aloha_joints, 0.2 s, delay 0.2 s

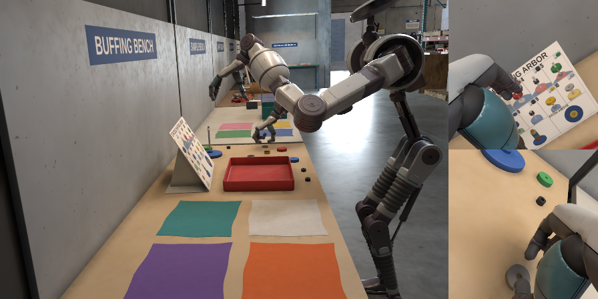R joints 29 54 -19 118 33 -68 36, 620 -353 25, -2 -1 -100, 100 0 -2, 18, tips 24 31 134, 26 85 135, 9 54 93. L joints 85 32 -39 106 42 -104 42, 776 151 376, 0 0 -100, -100 0 0, 119, tips 22 14 152, 30 -130 154, 6 -130 154. Torso joints 488. Base. Camera 614 2005 586, 10 -96 -24, -99 -9 -5
[1.479, 0.558, -0.672, 1.844, 0.725, -1.823, 0.736, 1.00, 0.022, 0.014, 0.152, 0.030, -0.130, 0.154, 0.006, -0.130, 0.154, 0.502, 0.948, -0.338, 2.056, 0.573, -1.185, 0.633, 0.15, 0.024, 0.031, 0.134, 0.026, 0.085, 0.135, 0.009, 0.054, 0.093, 0.488, 0.000, 0.000, 0.000]

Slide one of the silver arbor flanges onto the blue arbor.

[1.479, 0.558, -0.672, 1.844, 0.725, -1.823, 0.736, 1.00, 0.022, 0.014, 0.152, 0.030, -0.130, 0.154, 0.006, -0.130, 0.154, 0.502, 0.948, -0.338, 2.056, 0.573, -1.185, 0.633, 0.24, 0.024, 0.024, 0.133, 0.025, 0.093, 0.135, 0.009, 0.054, 0.092, 0.488, 0.000, 0.000, 0.000]
